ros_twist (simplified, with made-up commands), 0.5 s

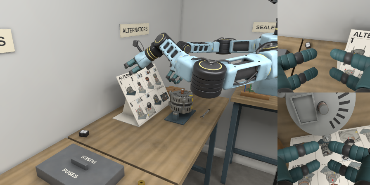R 543 -52 190, 18 7 -98, 14 99 9, 13, tips 19 -14 109, 19 14 109, -19 14 109, -19 -14 109. L 628 299 331, 79 9 -61, 12 -99 0, 18, tips 19 17 109, 19 -17 109, -19 -18 109, -19 17 108. Base. Camera 83 1064 565, 50 -79 -34, -84 -54 0

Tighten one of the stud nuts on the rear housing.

right_twist: {linear: {x: 0.043, y: 0.028, z: -0.029}, angular: {x: -0.14, y: -0.01, z: 0.72}}
right_gripper: {position: 0.012}
right_thumb: {thumb_x: 0.000, thumb_y: 0.000, thumb_z: 0.000}
right_index: {index_x: 0.000, index_y: 0.000, index_z: 0.000}
right_middle: {middle_x: 0.000, middle_y: 0.000, middle_z: 0.000}
right_ring: {ring_x: 0.000, ring_y: 0.000, ring_z: 0.000}
left_twist: {linear: {x: 0.000, y: 0.001, z: 0.000}, angular: {x: 0.00, y: 0.00, z: 0.00}}
left_gripper: {position: 0.018}
left_thumb: {thumb_x: 0.000, thumb_y: 0.000, thumb_z: 0.000}
left_index: {index_x: 0.000, index_y: 0.000, index_z: 0.000}
left_middle: {middle_x: 0.000, middle_y: 0.000, middle_z: 0.000}
left_ring: {ring_x: 0.000, ring_y: 0.000, ring_z: 0.000}
cmd_vel: {linear: {x: 0.000, y: 0.000}, angular: {z: 0.000}}
